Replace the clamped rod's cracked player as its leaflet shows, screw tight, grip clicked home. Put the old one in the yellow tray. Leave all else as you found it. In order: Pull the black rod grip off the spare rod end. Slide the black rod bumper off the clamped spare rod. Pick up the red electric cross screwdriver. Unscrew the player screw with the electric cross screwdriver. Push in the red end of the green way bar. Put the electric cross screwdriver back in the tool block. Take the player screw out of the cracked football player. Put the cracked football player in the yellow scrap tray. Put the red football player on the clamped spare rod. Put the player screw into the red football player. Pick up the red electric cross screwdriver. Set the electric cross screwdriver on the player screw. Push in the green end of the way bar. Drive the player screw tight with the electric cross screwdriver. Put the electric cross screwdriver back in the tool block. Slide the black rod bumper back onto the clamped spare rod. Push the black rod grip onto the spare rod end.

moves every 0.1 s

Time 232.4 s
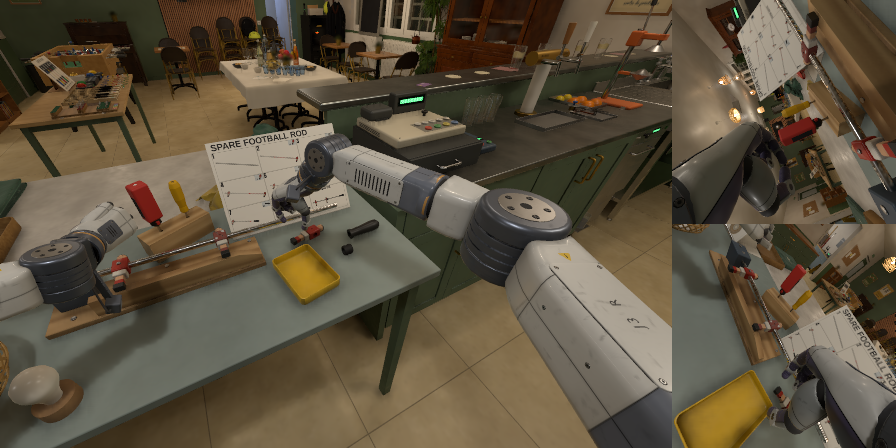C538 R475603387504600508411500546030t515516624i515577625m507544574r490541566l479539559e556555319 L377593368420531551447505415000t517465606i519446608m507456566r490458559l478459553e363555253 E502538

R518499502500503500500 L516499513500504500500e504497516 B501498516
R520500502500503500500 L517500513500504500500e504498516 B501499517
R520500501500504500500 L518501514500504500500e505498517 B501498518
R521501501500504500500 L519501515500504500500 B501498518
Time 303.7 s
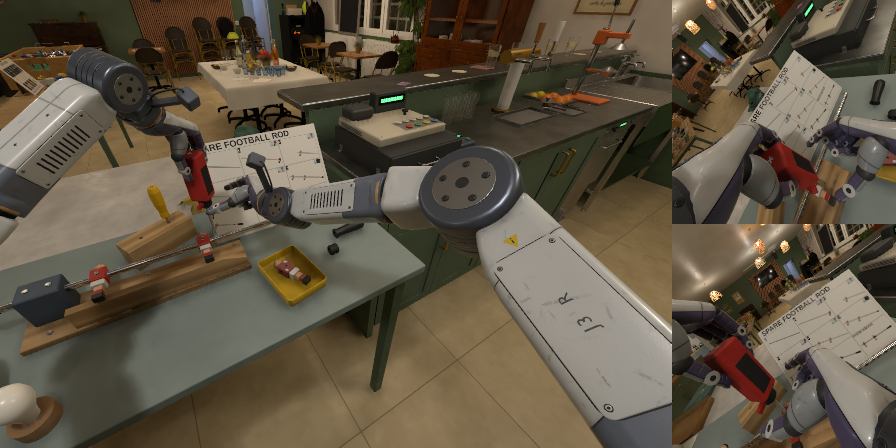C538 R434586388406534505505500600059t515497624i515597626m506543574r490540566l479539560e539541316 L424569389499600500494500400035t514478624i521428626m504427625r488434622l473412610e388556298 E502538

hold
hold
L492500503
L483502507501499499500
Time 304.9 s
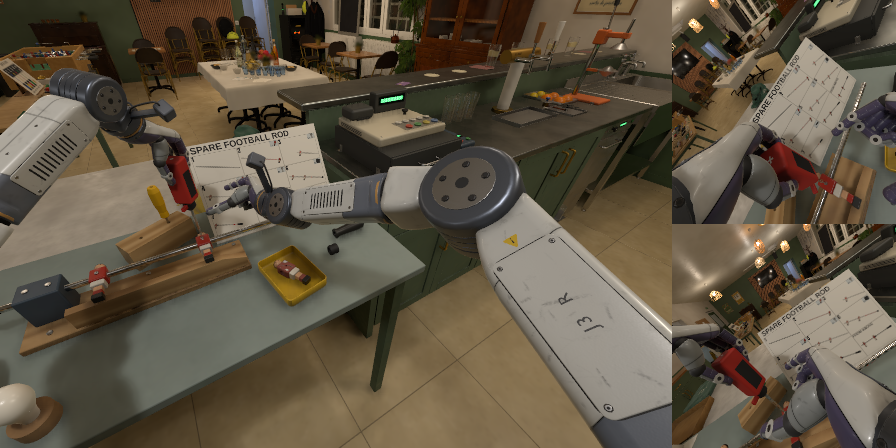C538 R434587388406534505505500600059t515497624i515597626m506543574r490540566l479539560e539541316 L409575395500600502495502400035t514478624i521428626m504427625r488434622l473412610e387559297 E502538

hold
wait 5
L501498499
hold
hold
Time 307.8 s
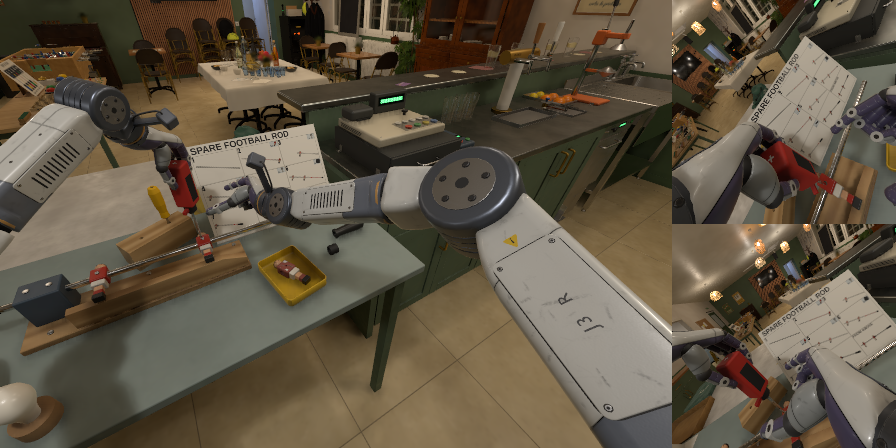C538 R434586388406534505505500600059t515497624i515597626m506543574r490540566l479539560e539541317 L409578395499600503495503400035t516478624i522428626m504428625r488434622l473412610e386561297 E502538

hold
hold
hold
hold
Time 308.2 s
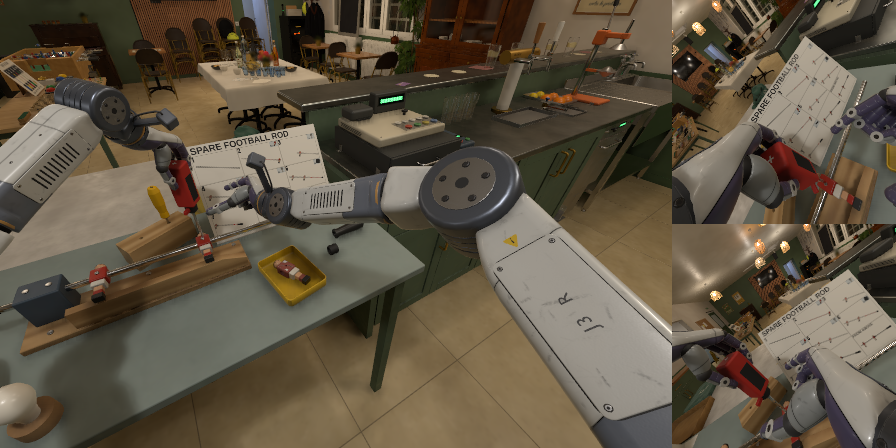C538 R434586388406534505505500600059t515497624i515597626m506543574r490540566l479539560e539541316 L409578395499600503495503400035t516478624i522428626m504428625r488434622l473412610e386561296 E502538

hold
hold
L500509502
hold
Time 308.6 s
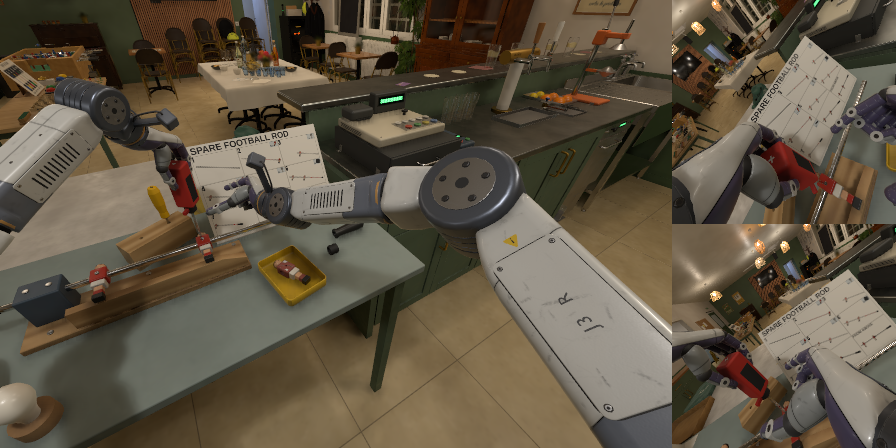C538 R434586388406534505505500600059t515497624i515597626m506543574r490540566l479539560e539541316 L409578395499600503495503400035t516478624i522428626m504428625r488434622l473412610e386561296 E502538

hold
hold
hold
hold
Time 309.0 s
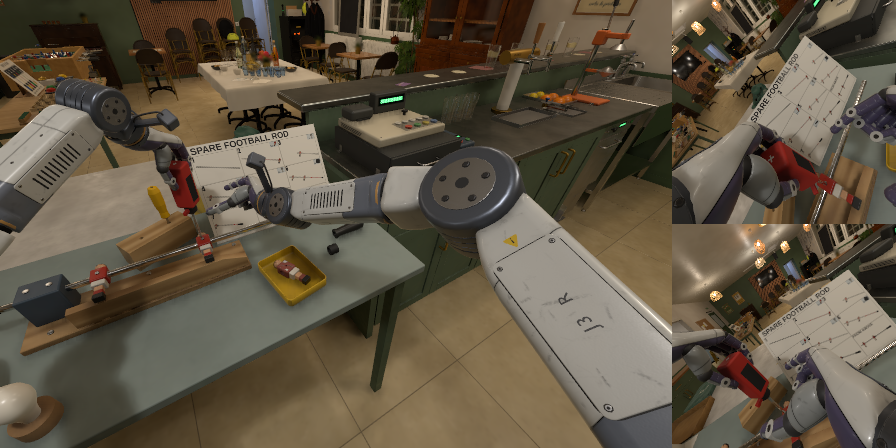C538 R434586388406534505505500600059t515497624i515597626m506543574r490540566l479539560e539541317 L409578396499600503495503400035t516478624i522428626m504428625r488434622l473412610e386561297 E502538

hold
L499508501t503461485m500514496
hold
hold
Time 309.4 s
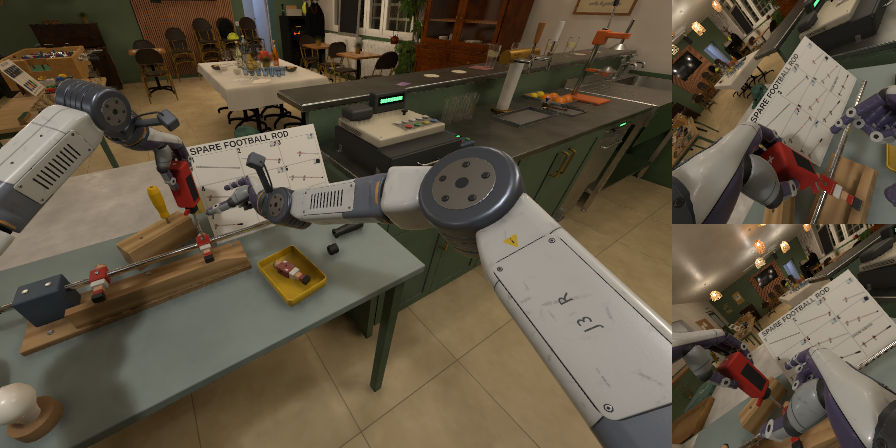C538 R434586388406534505505500600059t515497624i515597626m506543574r490540566l479539560e539541316 L409578396499600503495503400035t515478624i522428626m504427625r488434622l473412610e386561296 E502538

L499509501
hold
L499508501
L499508501
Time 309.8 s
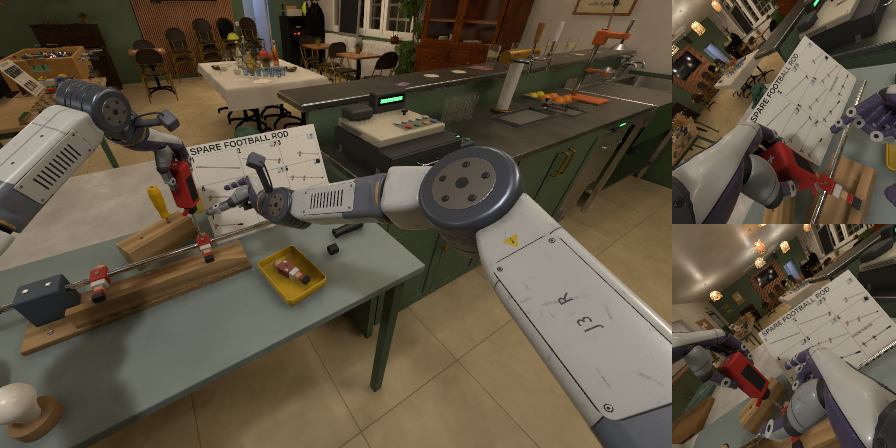C538 R434586388406534505505500600059t515497624i515597626m506543574r490540566l479539560e539541316 L409578396499600503495503400035t514478624i522428626m504427625r488434622l473412610e386561296 E502538

hold
L499509500
hold
hold
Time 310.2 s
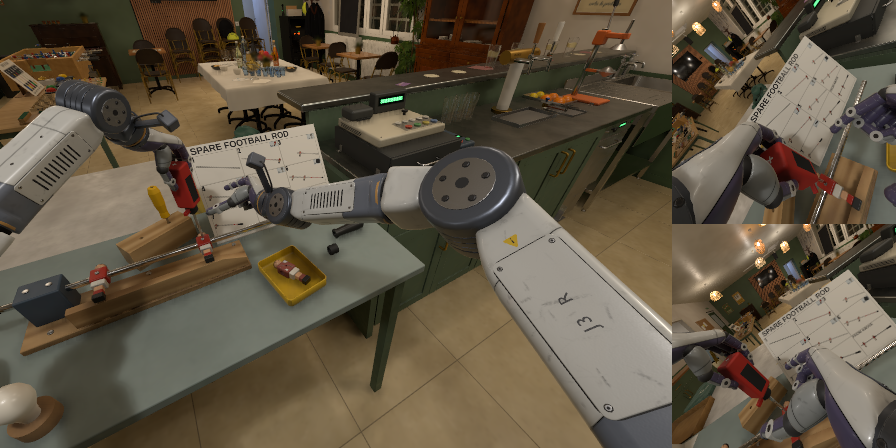C538 R434586388406534505505500600059t515497624i515597626m506543574r490540566l479539560e539541317 L409578395499600504495504400035t514478624i522428626m504427625r488434622l473412610e386561296 E502538

hold
hold
hold
hold
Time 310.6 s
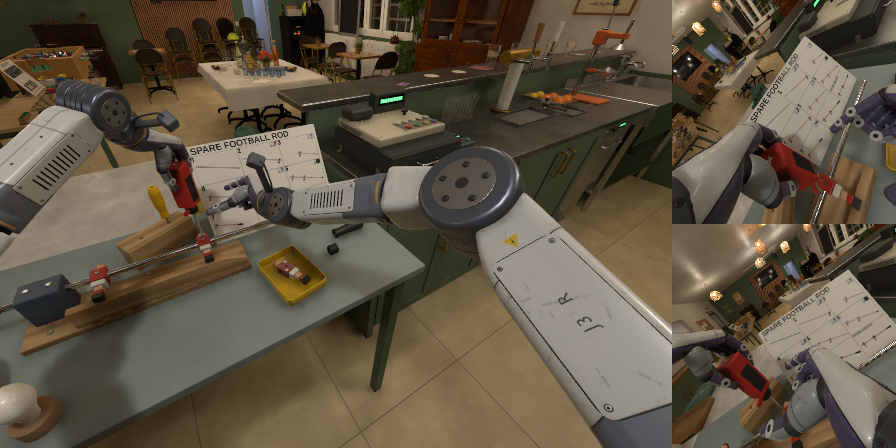C538 R434586388406534505505500600059t515497624i515597626m506543574r490540566l479539560e539541316 L409578395500600503495503400035t514478624i522428626m504427625r488434622l473412610e386561296 E502538

hold
hold
Lt506462485
hold
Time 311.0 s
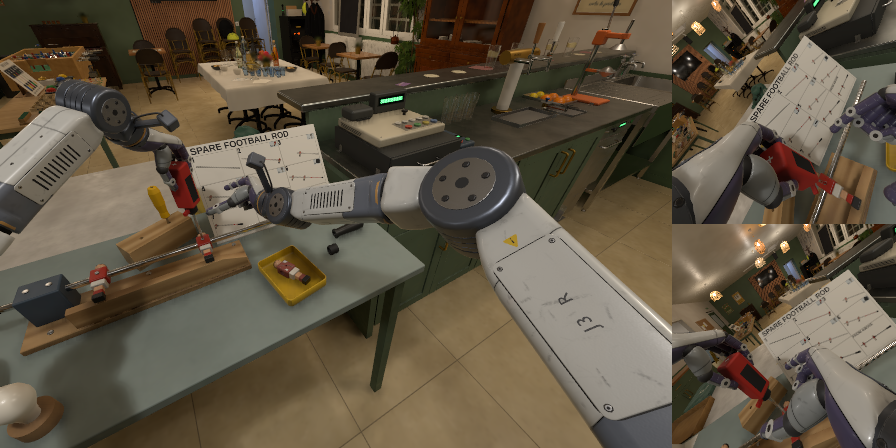C538 R434586388406534505505500600059t515497624i515597626m506543574r490540566l479539560e539541317 L409578395500600503495503400035t514478624i522428626m504427625r488434622l473412610e386561296 E502538

hold
hold
hold
hold
